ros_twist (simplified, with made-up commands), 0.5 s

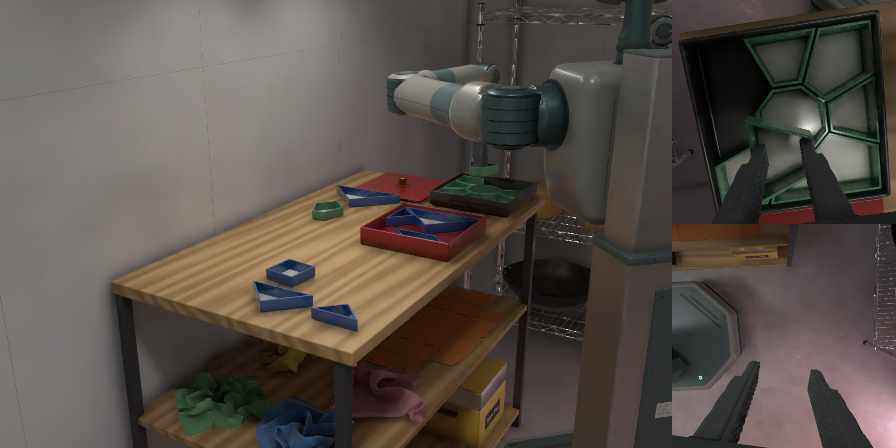R 421 -321 227, 0 0 -100, 55 -84 0, 52. L 680 22 95, -2 0 -100, -70 71 1, 35. Base. Camera -1235 878 637, 92 -21 -33, -22 -97 -1

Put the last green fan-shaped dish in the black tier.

right_twist: {linear: {x: 0.000, y: 0.000, z: 0.000}, angular: {x: 0.00, y: 0.00, z: 0.00}}
right_gripper: {position: 0.052}
left_twist: {linear: {x: 0.040, y: -0.086, z: -0.038}, angular: {x: 0.00, y: 0.00, z: 0.00}}
left_gripper: {position: 0.043}
cmd_vel: {linear: {x: 0.000, y: 0.000}, angular: {z: 0.000}}
